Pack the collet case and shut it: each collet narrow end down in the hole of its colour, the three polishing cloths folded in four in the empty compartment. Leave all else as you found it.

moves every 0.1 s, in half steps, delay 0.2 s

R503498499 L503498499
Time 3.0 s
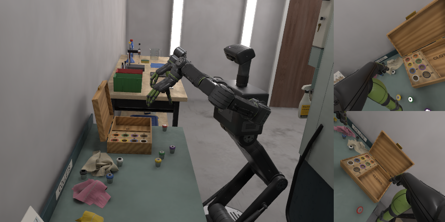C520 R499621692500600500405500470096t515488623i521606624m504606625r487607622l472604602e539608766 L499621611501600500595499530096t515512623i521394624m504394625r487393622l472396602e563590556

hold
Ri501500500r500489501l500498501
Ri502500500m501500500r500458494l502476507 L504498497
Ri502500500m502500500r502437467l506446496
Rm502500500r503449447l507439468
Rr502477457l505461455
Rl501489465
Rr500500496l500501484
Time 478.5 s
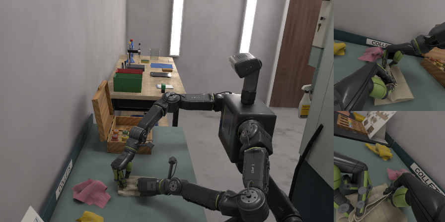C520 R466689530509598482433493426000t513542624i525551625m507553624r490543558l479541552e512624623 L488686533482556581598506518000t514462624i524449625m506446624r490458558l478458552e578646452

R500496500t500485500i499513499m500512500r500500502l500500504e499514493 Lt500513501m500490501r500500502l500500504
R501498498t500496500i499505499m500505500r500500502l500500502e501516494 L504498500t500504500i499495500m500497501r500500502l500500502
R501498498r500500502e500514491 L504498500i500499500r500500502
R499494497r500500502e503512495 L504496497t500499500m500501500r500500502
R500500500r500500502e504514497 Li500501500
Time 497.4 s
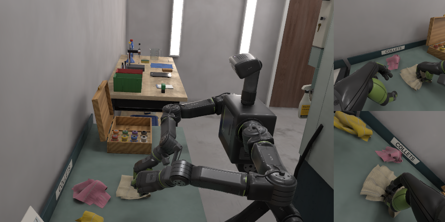C520 R486692535500600500401500490001t515534624i524551625m507548625r490541558l479541553e515636615 L493659487499582557600505494039t515480624i523426625m506426625r490460566l479461560e592624446

Rr499501499l500501499
R502496501m498485491l500501499
R501494503r500501499
R501492503499500502500r500501499
R501488503
R501486503
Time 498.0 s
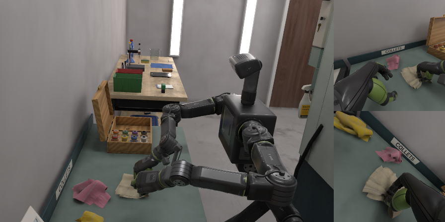C520 R486691535500600500401500490000t515534624i517552625m506546625r490542556l478542551e515635615 L493660487499582557600505494039t515480624i523426625m506426625r490460566l479461560e592624446

R501482503
R499478502499500502500
R499474502500500504500
R499472502
R500470500499500502500
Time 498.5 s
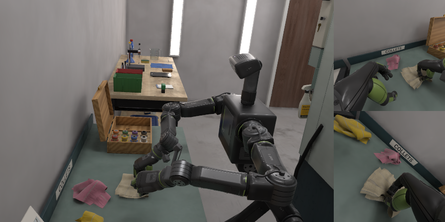C520 R485687535498600500401498490000t515534624i517552625m506546625r490543556l478542551e514633616 L493660487499582557600505494039t515480624i523426625m506426625r490460566l479461560e592624446

R497470501499500502500
R496472503500500504500
R498476504
R501486503
hold
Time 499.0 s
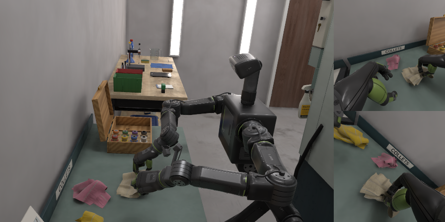C520 R484680535495600500401495490000t515534624i517552625m506546625r490543556l478542551e514629616 L493660487499582557600505494039t515480624i523426625m506426625r490460566l479461560e592624446

hold
R502496501
hold
R501496503
R499490502
R496482503499500502500
R495474504e500496500
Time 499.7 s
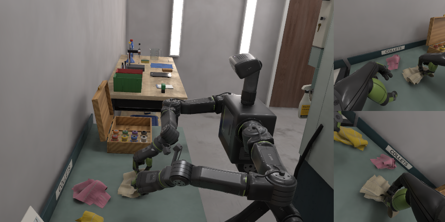C520 R483678535495600500401495490000t515534624i517552625m506546625r490543556l478542551e514628616 L493660487499582557600505494039t515480624i523426625m506426625r490460566l479461560e592624446

R493468505
R491464504501500503500
R488456505
R487448507499500502500
R484444512498500504500e499458506
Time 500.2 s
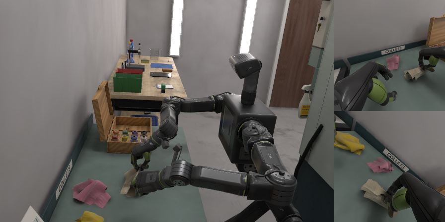C520 R480670535493600500401493490000t515534624i517552625m506546625r490543556l478542551e514624616 L493660487499582557600505494039t515480624i523426625m506426625r490460566l479461560e592623446

R483438518500502504500e501446512
R485432524500500504500
R485430528500500504500
R484434534499500506500e501458528
R484436542499500506500
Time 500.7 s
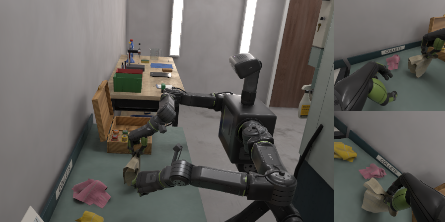C520 R475653540490599500401490490000t515534624i517552625m506546625r490543556l478542551e513612621 L493659487499582557600505494039t515480624i523426625m506426625r490460566l479461560e592623446

R484440550500500504500
R485450558500500504500
R485460565500500504500
R485468569498500504500
R485472574498500504500
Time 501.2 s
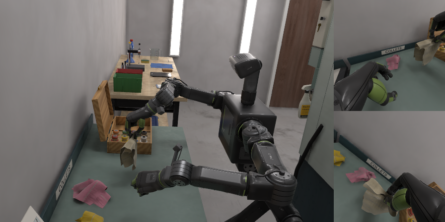C520 R470639554485599499402485490000t515534624i517552625m506546625r490543556l478542551e514604634 L493660487499582557600505494039t515480624i523426625m506426625r490460566l479461560e592623446

R487476575500500504500
R488476573
R486476572501500503500
R485478574500500504500
R487482575
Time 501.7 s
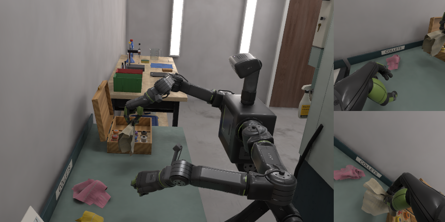C520 R466632573482598499402482490000t515534624i517552625m506546625r490543556l478542551e516602652 L493659487499582557600505494039t515480624i523426625m506426625r490460566l479461560e592623446

R488486569498502504500
R493490542
hold
hold
hold
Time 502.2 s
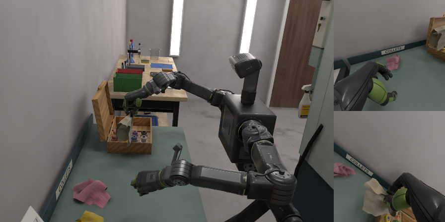C520 R463630587479598498403479491000t515534624i517552625m506546625r490543556l478542551e519603663 L493659488499582557600505494039t515480624i523426625m506426625r490460566l479461560e592623446

hold
R496496537
R491496568501500503500
R488496580500502504500
R487496579
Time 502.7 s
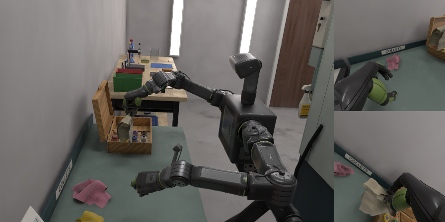C520 R461629593478598499403478491000t515534624i517552625m506546625r490543556l478542551e522604668 L493660487499582557600505494039t515480624i523426625m506426625r490460566l479461560e592623446

R486498576499500502500
R487498575499500502500
R486496576500502504500
R488496577
R488498577501502503500
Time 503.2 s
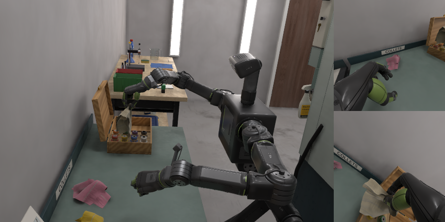C520 R457629614476597498403476492000t515534624i517552625m506546625r490543556l478542551e530608683 L493660487499582557600505494039t515480624i523426625m506426625r490460566l479461560e592623446

R488498577499502502500
R486498576498502504500
R486498576
R486500576501502503500
R486502576500502504500
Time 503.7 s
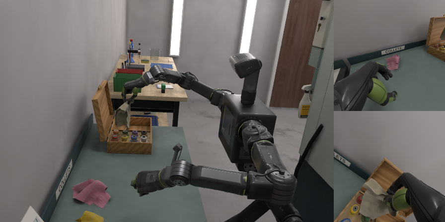C520 R453629635473596498404473493000t515534624i517552625m506546625r490543556l478542551e539611693 L493659487499582557600505494039t515480624i523426625m506426625r490460566l479461560e592623446

R484504576
R485506574499500502500
R486506572501500503500
R487506566
R488504560499500502500
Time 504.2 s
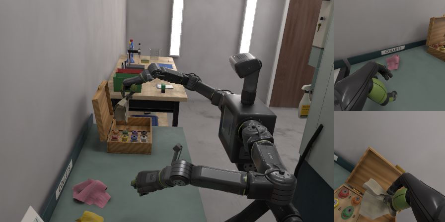C520 R448631655471596499404471494000t515534624i517552625m506546625r490543556l478542551e546615700 L493659488499582557600505494039t515480624i523426625m506426625r490460566l479461560e592623446

R488504555498500504500
R490504547
R494502540
R495500534
R495500527
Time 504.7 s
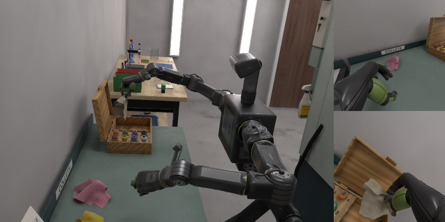C520 R445633669470595498405470494000t515534624i517552625m506547625r490543556l478542551e550617702 L493659488499582557600505494039t515480624i523426625m506426625r490460566l479461560e592623446

R496500520501500503500
R499500515
R502498508
hold
hold
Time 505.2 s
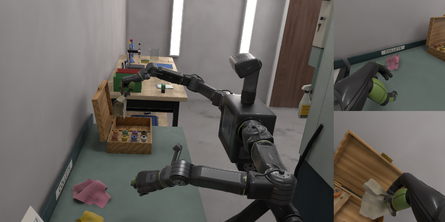C520 R444633674469595499405469494000t515534624i517552625m506547625r490543556l478542551e551617703 L493659488499582557600505494039t515480624i523426625m506426625r490460566l479461560e592623446

hold
hold
hold
R501498498
hold
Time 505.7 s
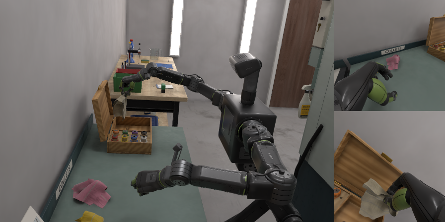C520 R444633674469595499405469494000t515534624i517552625m506547625r490543556l478542551e551617703 L493659488499582557600505494039t515480624i523426625m506426625r490460566l479461560e592623446

hold
hold
hold
hold
hold
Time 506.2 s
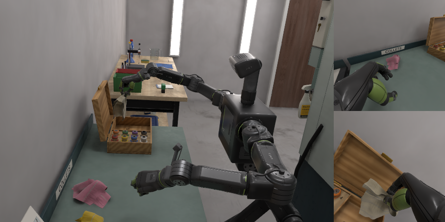C520 R444633674469595499405469494000t515534624i517552625m506547625r490543556l478542551e550617703 L493659488499582557600505494039t515480624i523426625m506426625r490460566l479461560e592623446

hold
hold
hold
hold
hold
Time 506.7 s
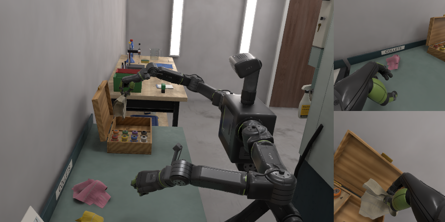C520 R444633674469595499405469494000t515534624i517552625m506547625r490543556l478542551e550617703 L493659488499582557600505494039t515480624i523426625m506426625r490460566l479461560e592623446

hold
hold
hold
hold
hold
hold
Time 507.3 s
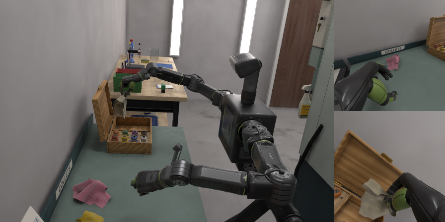C520 R444633674469595499405469494000t515534624i517552625m506547625r490543556l478542551e550617703 L493659488499582557600505494039t515480624i523426625m506426625r490460566l479461560e592623446

hold
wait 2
R504500500
R508514498
R511530497
R513538498
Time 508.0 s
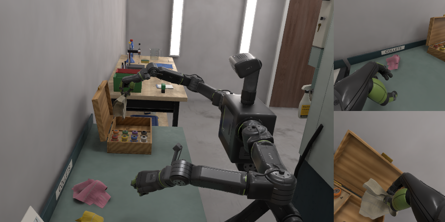C520 R444634674469595499405469494000t515534624i517552625m506547625r490543556l478542551e551618703 L493659488499582557600505494039t515480624i523426625m506426625r490460566l479461560e592623446

R514540496
R512540495
R510538494
R505540491
R498538487499500502500
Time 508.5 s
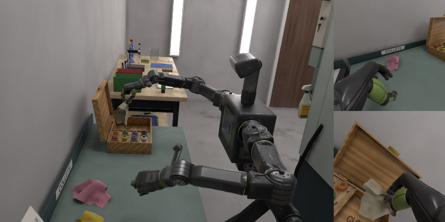C520 R447646672469595499405469494000t515534624i517552625m506547625r490543556l478542551e555621705 L493659488499582557600505494039t515480624i523426625m506426625r490460566l479461560e592623446

R486530483500500504500
R475524484
R468518483
R468516483499500502500e469500481
R475510487
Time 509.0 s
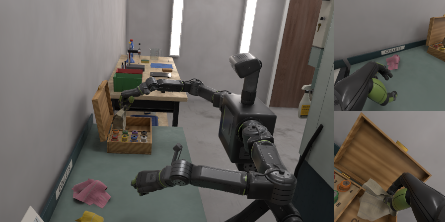C520 R443654669467594498406467494000t515534624i517552625m506547625r490543556l478542551e552623704 L493659488499582557600505494039t515480624i523426625m506426625r490460566l479461560e592623446

R483502493
R494500499501500503500
R500498500
hold
hold
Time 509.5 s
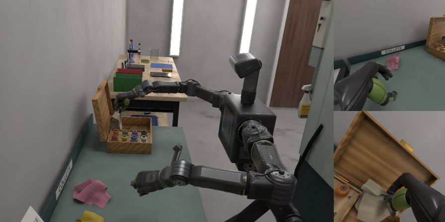C520 R438656666466594498406466493000t515534624i517552625m506547625r490543556l478542551e547624701 L493659488499582557600505494039t515480624i523426625m506426625r490460566l479461560e592623446

hold
hold
hold
R512510507499500497500
R523520512
R528524515499500497500
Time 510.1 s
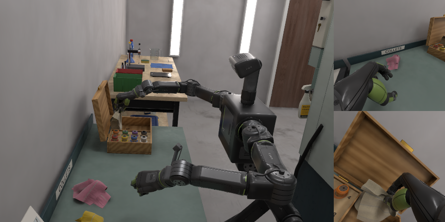C520 R438657666467594498406467493000t515534624i517552625m506547625r490543556l478542551e548624701 L493659487499582557600505494039t515480624i523426625m506426625r490460566l479461560e592623446

R528522515500500496500
R528524515500500496500
R527524513500500496500
R527522513501500494500
R527520513502500492500
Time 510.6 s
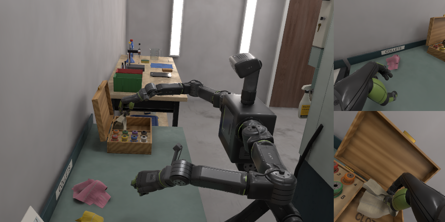C520 R446664670470595498405470493000t515534624i517552625m506547625r490543556l478542551e554625705 L493659488499582557600505494039t515480624i523426625m506426625r490460566l479461560e592623446

R529522513500500491500
R529524513499500493500
R529522513501500494500
R529522513501500494500
R527522513500500491500
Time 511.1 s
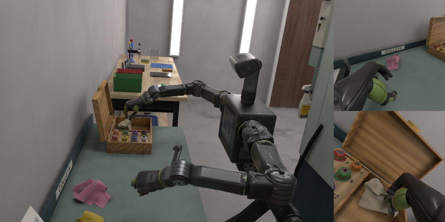C520 R453671674477597499403477493000t515534624i517552625m506546625r490543556l478542551e559626707 L493659488499582557600505494039t515480624i523426625m506426625r490460566l479461560e592623446

R526524512500500491500
R524524511500500491500
R525526513501500489500
R525526513501500489500
R524526511500500491500t504534484
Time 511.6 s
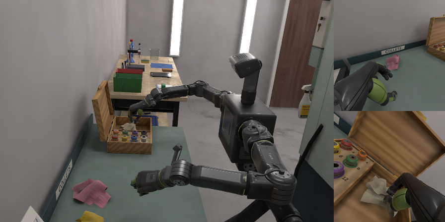C520 R460677677484599499402484493000t515534624i517552625m506546625r490543556l478542551e562626708 L493659488499582557600505494039t515480624i523426625m506426625r490460566l479461560e592623446

R519520508499500493500
R513512505500500496500
R509504505
hold
hold
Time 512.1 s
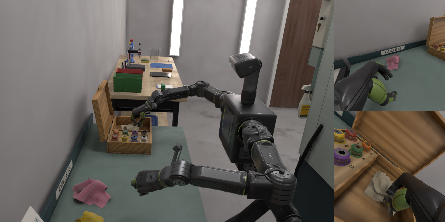C520 R465683679491600500401491493000t515534624i517552625m506546625r490543556l478542551e564627709 L493659488499582557600505494039t515480624i523426625m506426625r490460566l479461560e592623446

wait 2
R503504499499500497500
R504512500500500496500
R506516501500502496500
R506514501500502496500
R506514501
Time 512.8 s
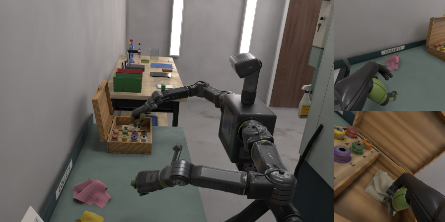C520 R465686679494600500400494494000t515534624i517552625m506546625r490543556l478542551e563627709 L493659488499582557600505494039t515480624i523426625m506426625r490460566l479461560e592623446

R507514499499498497500
R506512501499500497500
R504508500501500498500
R503504499501500498500
hold
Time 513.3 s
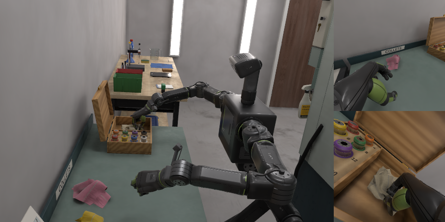C520 R467689679496600500400496493000t515534624i517552625m506546625r490543556l478542551e563628709 L493659488499582557600505494039t515480624i523426625m506426625r490460566l479461560e592623446

hold
R504500502t504534485
R506500501t503528488i503487494m499492494r500500501l501499501
R506498501501500498500t501509496i504499498m501509499r500499504l501498503
R506498501t500490500i504517501m501525503r500498509l501497506
Rt499484500i502520501m499524501r500499506l500499505
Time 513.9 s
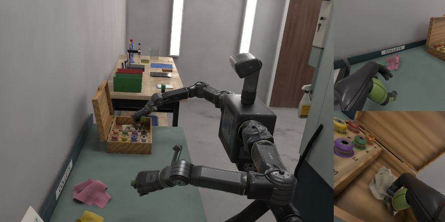C520 R467689679497600500400497493001t516534625i520552625m507548625r490543556l478541551e563628709 L493659488499582557600505494039t515480624i523426625m506426625r490460566l479461560e592623446

R504498500499500497500t499481501i502518500m498520500l500499503
R506496501t499489500i502510499m499508498r500500502l500500502
Rt500497500m499502500r500500502
R504496500t500501500l500500502
R504496500501500498500t500502500r500499501
